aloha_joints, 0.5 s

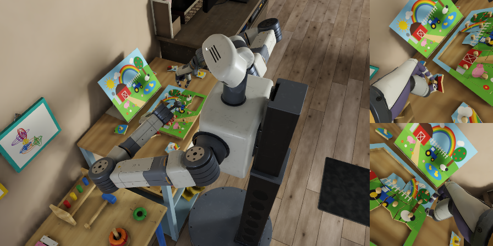R joints 60 95 -82 125 55 -36 38, 435 -393 72, 4 1 -100, 99 15 4, 8, tips 15 30 124, 15 64 126, 7 43 71, -10 40 64, -22 39 58. L joints 71 20 -90 123 32 -87 80, 427 -49 78, 4 0 -100, -93 37 -4, 0, tips 15 -35 124, 16 -57 125, 7 -44 65, -10 -41 57, -21 -40 53. Torso joints 583. Base. Camera -130 685 1108, 31 -59 -74, -91 -42 -5
[1.232, 0.344, -1.580, 2.138, 0.563, -1.527, 1.393, 0.00, 0.015, -0.035, 0.124, 0.016, -0.057, 0.125, 0.007, -0.044, 0.065, -0.010, -0.041, 0.057, -0.021, -0.040, 0.053, 1.045, 1.666, -1.429, 2.181, 0.958, -0.629, 0.666, 0.08, 0.015, 0.030, 0.124, 0.015, 0.064, 0.126, 0.007, 0.043, 0.071, -0.010, 0.040, 0.064, -0.022, 0.039, 0.058, 0.583, 0.000, 0.000, 0.000]

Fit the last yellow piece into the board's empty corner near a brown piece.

[1.319, 0.138, -1.602, 1.765, 0.861, -1.016, 0.758, 0.00, 0.016, -0.045, 0.120, 0.018, -0.046, 0.121, 0.007, -0.045, 0.063, -0.011, -0.042, 0.056, -0.021, -0.041, 0.052, 0.998, 1.801, -1.430, 1.886, 1.499, -0.450, 0.094, 0.08, 0.015, 0.031, 0.124, 0.015, 0.063, 0.125, 0.007, 0.044, 0.074, -0.010, 0.040, 0.066, -0.021, 0.039, 0.059, 0.583, 0.000, 0.000, 0.000]
